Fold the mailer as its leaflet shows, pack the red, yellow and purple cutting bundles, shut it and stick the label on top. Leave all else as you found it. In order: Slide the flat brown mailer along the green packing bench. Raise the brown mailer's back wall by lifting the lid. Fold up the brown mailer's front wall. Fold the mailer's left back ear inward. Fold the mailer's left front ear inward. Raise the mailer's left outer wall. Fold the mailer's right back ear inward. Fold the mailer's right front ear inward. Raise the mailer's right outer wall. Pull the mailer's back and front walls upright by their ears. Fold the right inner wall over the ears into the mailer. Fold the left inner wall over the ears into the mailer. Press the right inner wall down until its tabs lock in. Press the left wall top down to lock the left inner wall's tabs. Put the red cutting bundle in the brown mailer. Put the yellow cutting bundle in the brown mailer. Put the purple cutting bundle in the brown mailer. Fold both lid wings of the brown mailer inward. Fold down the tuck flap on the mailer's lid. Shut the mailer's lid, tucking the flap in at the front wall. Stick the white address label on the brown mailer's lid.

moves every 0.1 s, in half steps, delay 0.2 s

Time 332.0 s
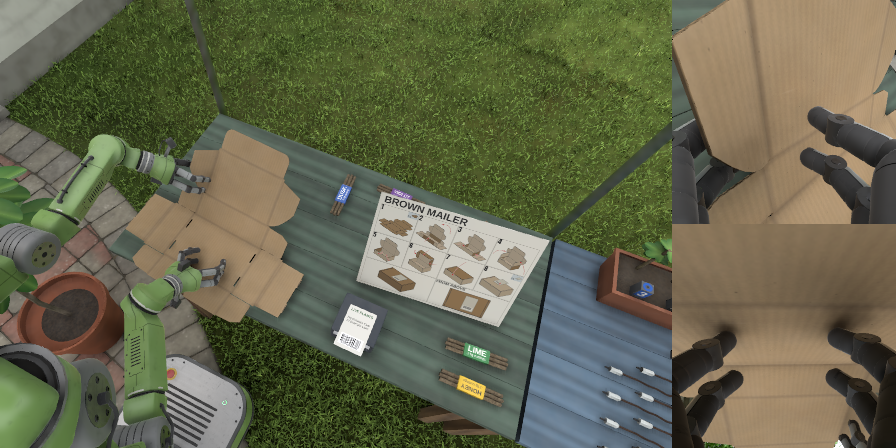C561 R417761361531565569409500541070t518456646i518541647m482543646r482457647e418708244 L408740417578563505536463414021t518516642i518479643m482480643r482510640e338697340

L479480470521540506500t500514504i500479506m500482504r500522506
L477480471521540506500t500502501m500491502r500507502
Rt501503500 L475480469520542504500i500497501m500499500
Ri500505500 L475484465516542502500t500498500i500498499m500504499r500498500
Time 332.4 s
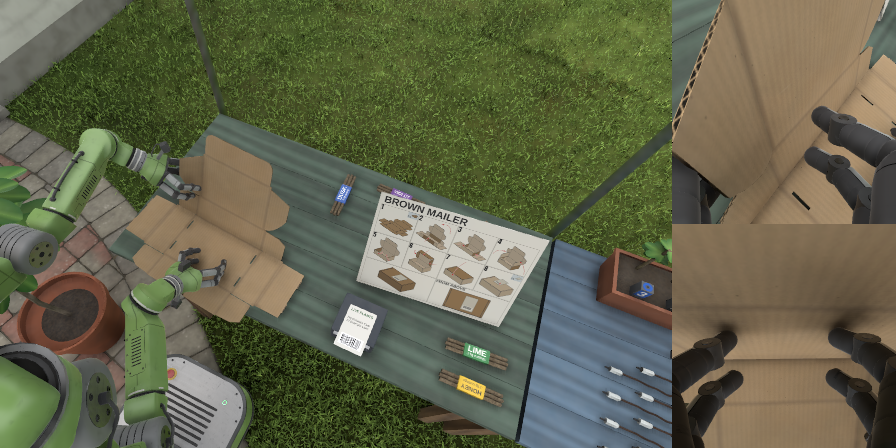C561 R417762361531565569409500541069t519457647i518542647m482543646r482457647e418708244 L404736411575566494510480403050t518530646i518464648m482467647r482529646e337696340

Ri500506500 L479486466514540501500t500497500i500499499m500506499r500497500
Rt501503499 L482490464512538503500i500505498r500496499
L480494462510536503500t500488497i500521496m500521495r500482495
L480498462510534501500t500483494i500530493m500530491r500474491
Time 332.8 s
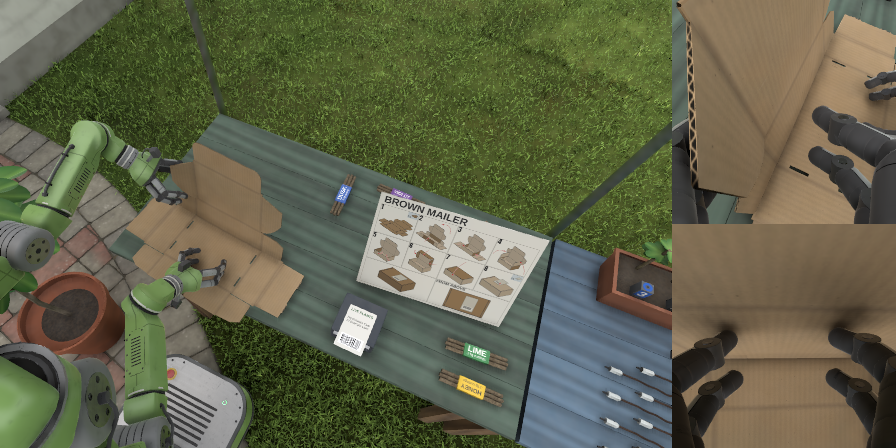C561 R417762361531565569409500541070t519457647i518542647m482543646r482457647e418708244 L399733403570569481482492402053t518528646i518458647m482466647r482528646e336693341

L482500462512528497500t500477490i500537488m500537484r500468485
L482502462515524495500m500528486
L482506462517518496500t500492496i500513495m500518491r500487493
Rt501502500 L486506464519514494500t500493497i500512495m500522489r500483491
